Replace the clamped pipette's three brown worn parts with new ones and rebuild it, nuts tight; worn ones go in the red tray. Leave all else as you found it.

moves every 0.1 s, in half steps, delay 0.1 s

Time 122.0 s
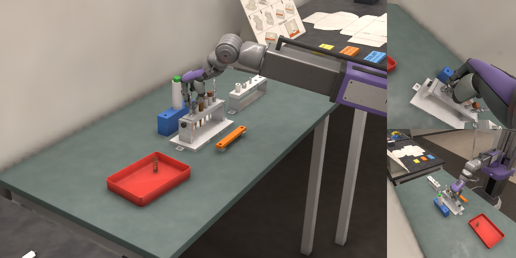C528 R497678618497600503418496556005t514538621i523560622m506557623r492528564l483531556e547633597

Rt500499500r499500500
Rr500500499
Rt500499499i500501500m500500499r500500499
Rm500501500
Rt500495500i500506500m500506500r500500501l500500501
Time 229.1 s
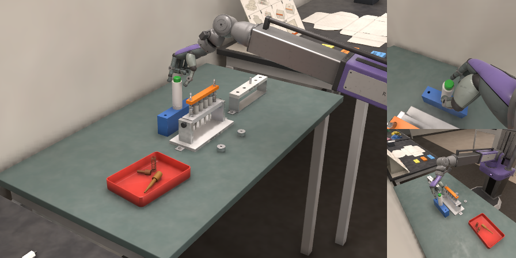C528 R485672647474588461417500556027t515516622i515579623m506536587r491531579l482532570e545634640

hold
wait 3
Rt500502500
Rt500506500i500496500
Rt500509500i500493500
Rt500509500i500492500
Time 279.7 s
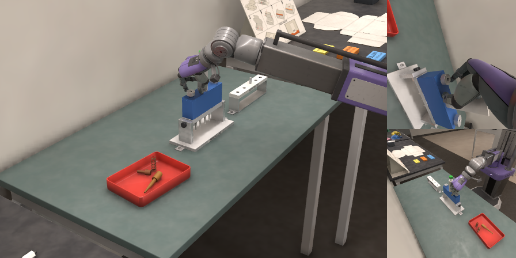C528 R494668623512588545403500525013t516524622i516569623m507534579r492529571l483530563e539627591

R487496443t500501500m500501506r500501503l500502507
R496496438t505506499m499502507r500501503
R528496453t508512499i500501500m499501503r499501503l500502504
R561498481t504509499m500501502r499501502l500501502
R560498516t501502500m500501501
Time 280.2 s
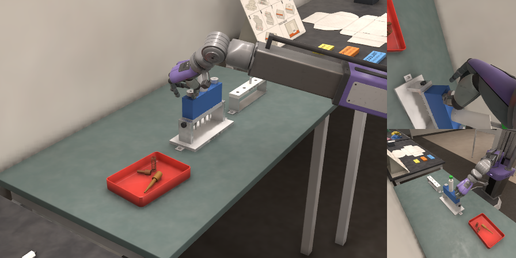C528 R495668612512588546403500525014t515524622i515571623m506535586r492530577l482532569e543628581

R536498542t499499500l500500501
R519498561
R513500569i498494500
R481500551i499486500
R445498521i500488499
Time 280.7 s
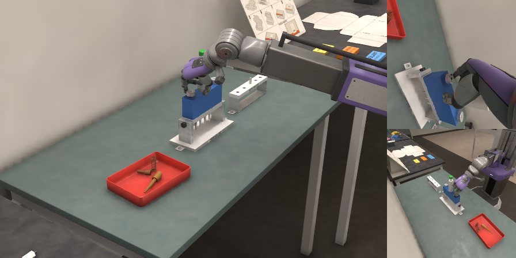C528 R501668622511588545403500525017t515524622i515575623m506536587r491531578l481532570e546628591

R444498487i500497500
R468498458i500501500
R488496444i500503500
R497496439t506506500i500502500
R526496454t508512499
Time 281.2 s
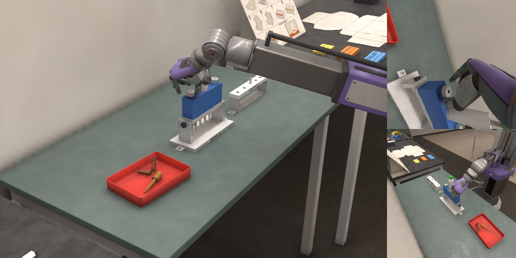C528 R492668618512588545403500525024t508514623i515570623m506536587r491531578l481532570e538627586

R560498479
R560496516t501502500
R536498542t499499500
R519498561
R514500571
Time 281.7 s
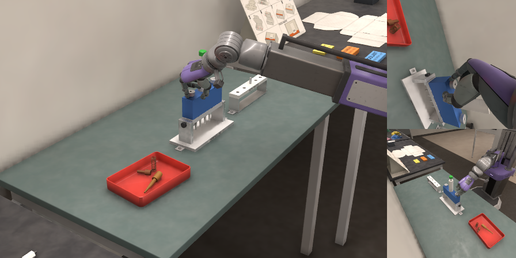C528 R500668614510588545403499523018t516525622i518579624m506536587r491531578l481532570e547627586

R482500552i498487499
R445500521i500489499
R444498487i500497499
R467498459i500502500
R488496444
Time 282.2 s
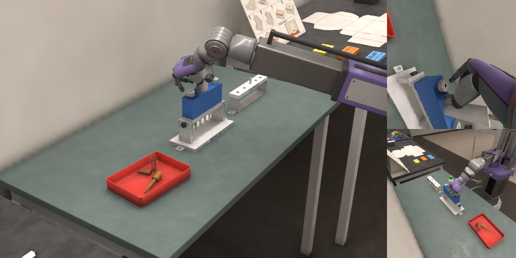C528 R493668623512588545403500525014t514524622i515568622m506536587r491531578l481532570e539627591

R497496439t506505500
R528496453t508512499
R560498479
R560498516t501502499
R536498542t499499500
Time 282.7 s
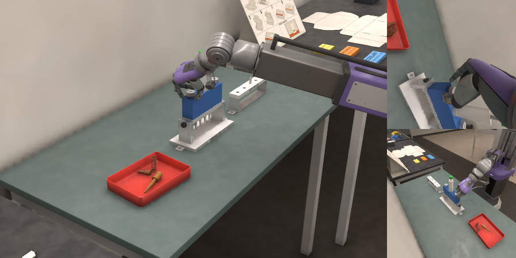C528 R497668612512588546403500525014t516525622i515571623m506536587r491531578l481532570e543628581

R519498561
R513500569i498493500
R481500551i499485500
R444498519i500489499
R443498485i500498500
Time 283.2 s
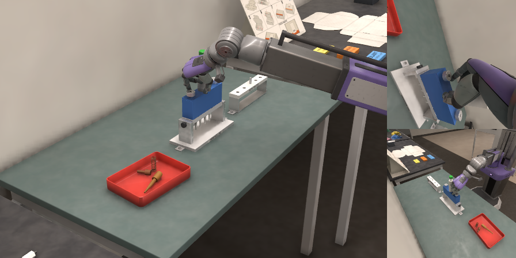C528 R498668624512588545403500525015t515524622i515570623m506536587r491531578l481532570e542627592

R467498464i500502500
R492498467
R498496480t506506499i500502500
Rt508510499
Rt509513499
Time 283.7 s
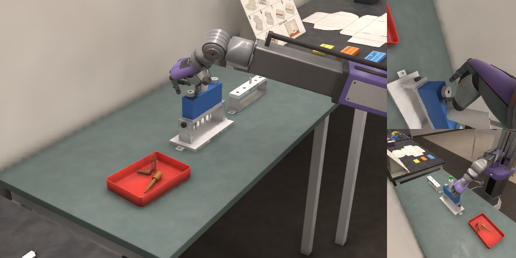C528 R492668619512588546403500525024t509515623i515571623m506536587r491531578l481532570e538627587

Rt509515498
R496498486t509517497
R493498465t509519497
R510498457t508521496
R547498470t504518496
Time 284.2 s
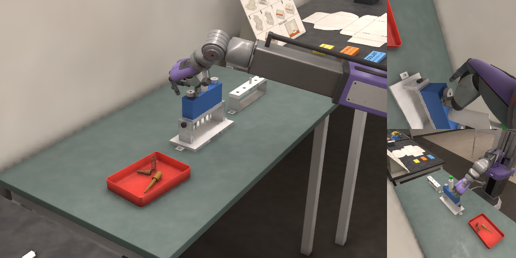C528 R491668614512588546403500525014t519525622i515571623m506536587r491531578l481532570e538627582

R566498498t498499500
R550496531t495492502
R525498550t495490503
R518498566
R499500561i499488500
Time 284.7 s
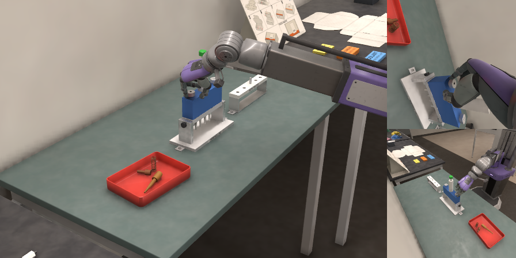C528 R500668617511588546403500524019t516526622i516583623m506536587r491531578l481532570e548627588

R459498538i499485499
R439498503i500494500
R455498471i499500500
R481498448
R490498439i500502500
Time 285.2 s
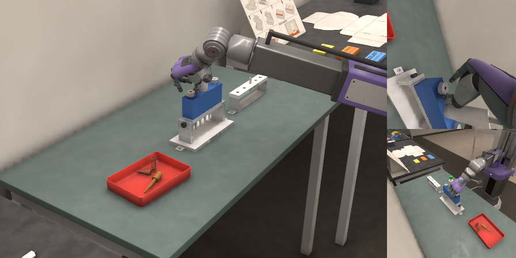C528 R493668621512588545403500525019t510519623i515570623m506536587r491531578l481532570e538627588

R510496446t507509499
R547496465t506513498
R565496496t502504499
R549498529t500500499
R523498551t499498500
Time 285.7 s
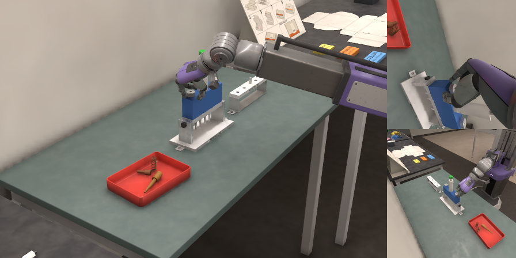C528 R500668612511588546403500525014t516526622i516572623m506536587r491531578l481532570e547628582

R517500569
R500502567i497491499
R462500538i499486499
R439498503i500495499
R455498471i500501500
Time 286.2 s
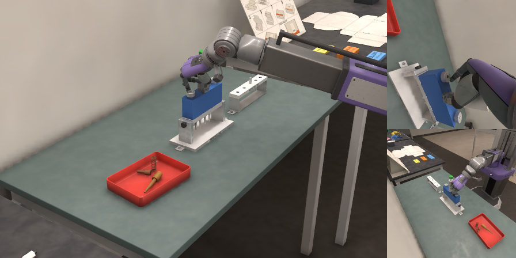C528 R496668624512588545403500525014t515524622i515569623m506536587r491531578l481532570e540627591

R480496449
R490496439t503503500
R510496446t507509499
R547498465t507513498
R565498496t502505499
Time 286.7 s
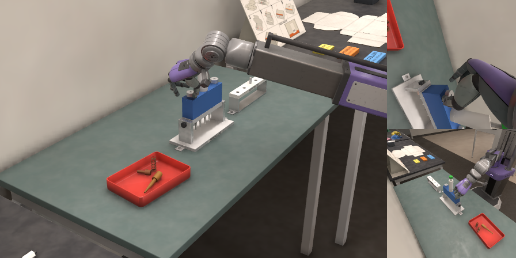C528 R493668612512588546403500525016t515523622i515571623m506536587r491531578l481532570e541628581

R549498529t499500500
R526498552
R519498568
R498500564i499488500
R458500536i500485499
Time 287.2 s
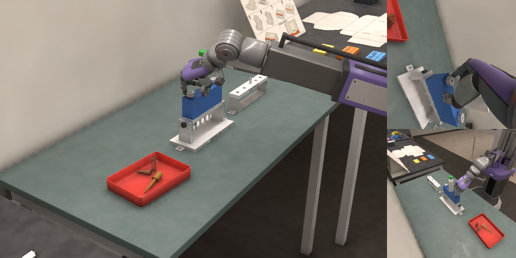C528 R502668621511588545403500524018t515525622i515578623m506536587r491531578l481532570e547627590

R439498503i500495499
R455498471i499500500
R480496449i499503500
R490496439
R510496446t508508499i500501500
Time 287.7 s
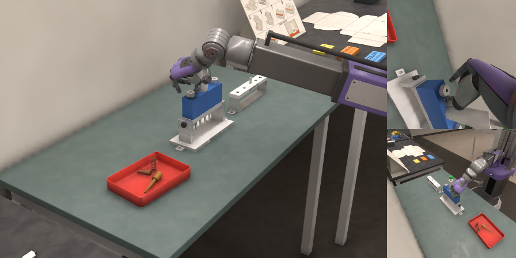C528 R492668619512588545403500525022t509517622i515570623m506536587r491531578l481532570e538627588

R546498464t507513499
R565498496t502505499
R550496531t499501500
R526498552t499498500
R519500568
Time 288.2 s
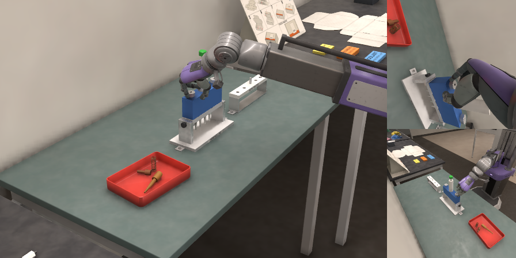C528 R500668613511589545403499524017t516526622i517577623m506536587r491531578l481532570e547627584

R500500563i499488499
R458498536i500485499
R438498504i500495500
R453498472i499500500
R482498462i500502500
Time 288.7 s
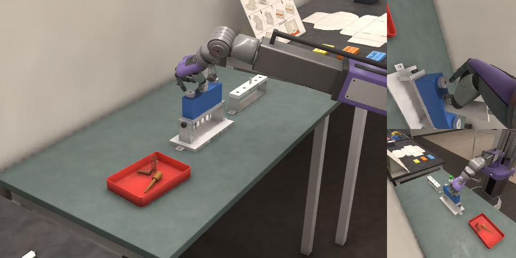C528 R493668623512588545403500525015t515523622i515569623m506536587r491531578l481532570e539627590

R495498473t503503500i500502500
R499496487t506508499
Rt508512499
Rt509514498
R499498494t509516498
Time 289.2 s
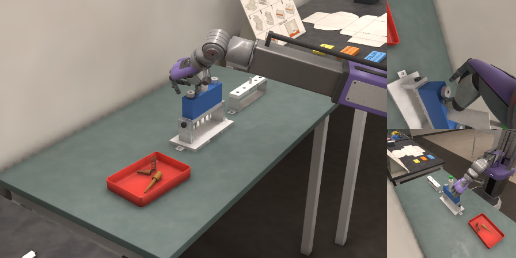C528 R492668619512588546403500525025t510514623i515571623m506536587r491531578l481532570e538627587

R495498475t509518497
R496498458t509520497
R528498460t507521496
R561498481t500507499
R562496515t496494501
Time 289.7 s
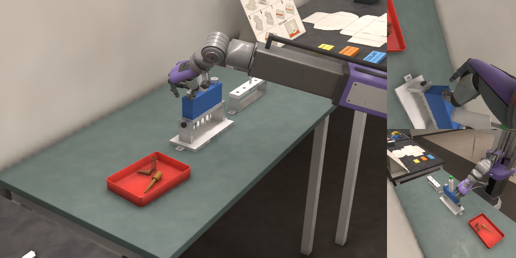C528 R495668612512588546403500525006t521533620i515571623m506536587r491531578l481532570e543628581

R536496542t495491502
R519498561t496492502
R513500569t498496501i499493500
R481500551i499485499
R442498520i500490499
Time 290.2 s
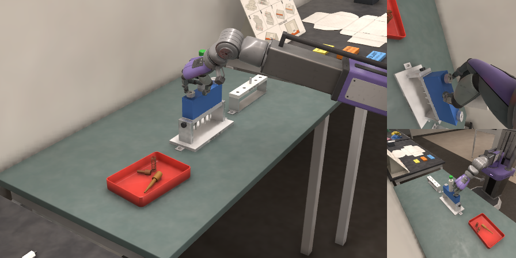C528 R501668622511588545403500525016t515525622i516574623m506536587r491531578l481532570e546628591

R441498486i499499500
R467498459
R490498443
R497496439t506505499i500501500
R528496453t509511499
